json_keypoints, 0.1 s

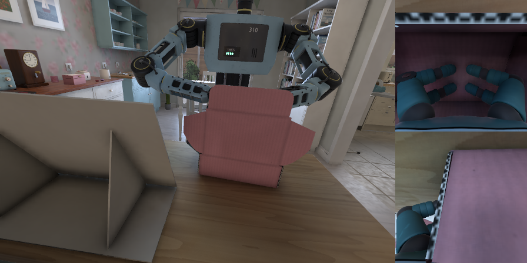R 457 -126 19, 55 -14 -82, 18 98 -5, 4, tips 19 -14 106, 19 6 102, -19 5 107, -19 -14 105. L 466 15 -5, 0 0 -100, 16 99 0, 14, tips 19 15 109, 19 -15 109, -19 -15 109, -19 15 109. Base. Camera 958 -129 323, -92 -4 -38, -7 100 5
{"right": {"points": [390.9, -109.3, 117.4, 455.2, -138.0, 19.5, 459.6, -114.3, 18.4], "thumb": [18.5, -14.4, 106.3], "index": [18.6, 5.9, 101.6], "middle": [-18.6, 5.1, 106.9], "ring": [-18.6, -13.8, 104.9]}, "left": {"points": [466.5, 14.9, 115.3, 469.0, 31.2, -4.8, 463.5, -2.0, -4.7], "thumb": [18.6, 14.8, 108.9], "index": [18.6, -15.1, 108.9], "middle": [-18.6, -15.0, 108.8], "ring": [-18.6, 14.6, 108.8]}, "base": [0.0, 0.0, 0.000]}

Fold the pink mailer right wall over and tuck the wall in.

{"right": {"points": [389.3, -113.3, 122.6, 456.8, -138.5, 26.1, 460.3, -118.8, 25.5], "thumb": [18.5, -7.8, 99.6], "index": [18.6, 1.4, 98.1], "middle": [-18.6, -10.4, 91.7], "ring": [-18.6, -1.3, 95.4]}, "left": {"points": [466.1, 17.4, 106.1, 468.9, 37.4, -13.9, 462.4, -2.5, -13.9], "thumb": [18.6, 19.4, 112.5], "index": [18.6, -16.7, 110.5], "middle": [-18.6, -17.3, 111.0], "ring": [-18.6, 18.7, 111.9]}, "base": [0.0, -0.2, -0.001]}
